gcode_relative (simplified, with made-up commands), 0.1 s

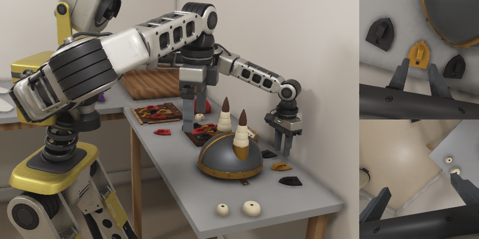R 379 -140 334, 0 0 -100, 0 100 0, 110. L 579 324 68, 0 0 -100, -64 77 0, 36. Base. Camera 553 -944 651, -23 90 -37, 97 26 2

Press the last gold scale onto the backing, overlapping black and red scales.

T2 G91 G1 X0.5 Y-0.2 Z-0.4
